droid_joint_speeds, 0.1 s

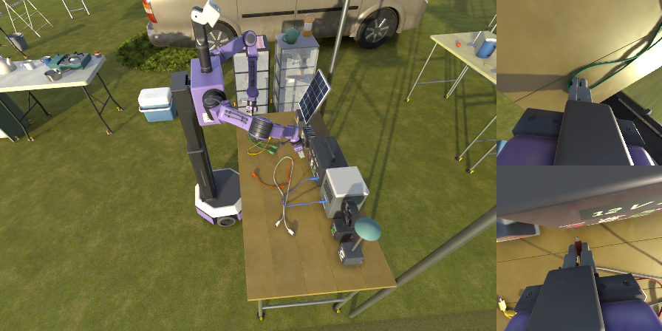R joints 102 52 43 102 -103 -47 80, 548 -298 59, 38 -3 -93, -6 -100 0, 12. L joints 113 22 15 124 -35 -6 -6, 291 141 16, -18 -37 -91, -50 -76 41, 2. Torso joints 821. Base. Camera 116 -1278 1154, 6 66 -75, 99 -15 -4

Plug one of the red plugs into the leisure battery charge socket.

[-0.01, -0.03, 0.01, -0.03, 0.03, -0.01, -0.01, 1.00, 0.00, 0.02, 0.00, 0.00, 0.00, -0.02, 0.00, 0.94, -0.002, 0.000, 0.000, 0.00]
